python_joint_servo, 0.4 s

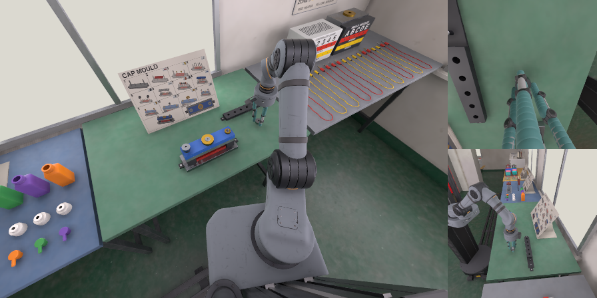R joints 19 -12 45 91 -14 52 5, 620 -107 39, 0 0 -100, -43 -90 0, 33. Torso joints 723. Base. Head -8 57. Camera 10 159 743, 54 -7 -84, -13 -99 0
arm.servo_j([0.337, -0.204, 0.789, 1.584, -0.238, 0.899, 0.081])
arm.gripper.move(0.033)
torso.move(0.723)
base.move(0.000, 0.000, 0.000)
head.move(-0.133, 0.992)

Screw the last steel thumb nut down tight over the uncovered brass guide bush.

arm.servo_j([0.320, -0.252, 0.623, 1.658, -0.270, 1.013, -0.043])
arm.gripper.move(0.028)
